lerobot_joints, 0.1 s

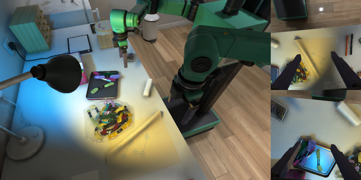R joints 97 31 -86 86 95 -98 56, 527 -115 144, 0 0 -100, 0 100 0, 80. L joints -26 127 40 101 124 -91 33, 449 301 233, 0 0 -100, 0 100 0, 80. Torso joints 623. Camera 660 493 659, -19 -59 -78, -94 33 -2
{"right_j1.pos": 96.5, "right_j2.pos": 30.7, "right_j3.pos": -85.8, "right_j4.pos": 86.4, "right_j5.pos": 95.1, "right_j6.pos": -97.9, "right_j7.pos": 56.2, "right_grip.pos": 100, "left_j1.pos": -26.3, "left_j2.pos": 127.3, "left_j3.pos": 40.1, "left_j4.pos": 101.2, "left_j5.pos": 123.8, "left_j6.pos": -90.6, "left_j7.pos": 32.6, "left_grip.pos": 100, "t1.pos": 622.9}

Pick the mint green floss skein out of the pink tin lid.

{"right_j1.pos": 96.3, "right_j2.pos": 30.2, "right_j3.pos": -86.0, "right_j4.pos": 85.7, "right_j5.pos": 94.1, "right_j6.pos": -97.0, "right_j7.pos": 55.7, "right_grip.pos": 100, "left_j1.pos": -26.3, "left_j2.pos": 127.3, "left_j3.pos": 40.1, "left_j4.pos": 101.3, "left_j5.pos": 123.8, "left_j6.pos": -90.6, "left_j7.pos": 32.6, "left_grip.pos": 100, "t1.pos": 622.9}
